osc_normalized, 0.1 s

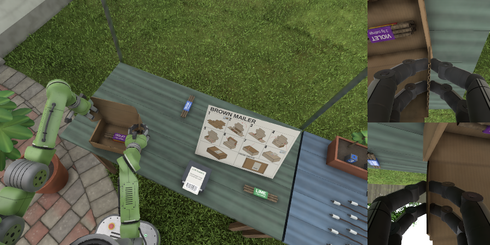R 593 -55 153, 85 17 -50, -21 98 -3, 0, tips 18 -7 144, 18 5 143, -18 6 144, -18 -6 144. L 598 194 190, 24 -3 -97, 21 98 2, 0, tips 18 6 144, 18 -6 143, -18 -6 144, -18 6 144. Base. Camera 175 -336 1079, 48 8 -88, 22 -97 3

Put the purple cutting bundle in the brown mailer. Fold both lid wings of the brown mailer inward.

[-0.010, 0.024, -0.005, 0.013, -0.030, -0.135, 0.99, 0.000, 0.000, 0.000, 0.000, 0.000, 0.000, 0.000, 0.000, 0.000, 0.000, 0.000, 0.000, -0.015, -0.019, -0.010, -0.013, -0.024, 0.129, 1.00, 0.000, 0.000, 0.000, 0.000, 0.000, 0.000, 0.000, 0.000, 0.000, 0.000, 0.000, 0.000, 0.000, 0.000, 0.000]
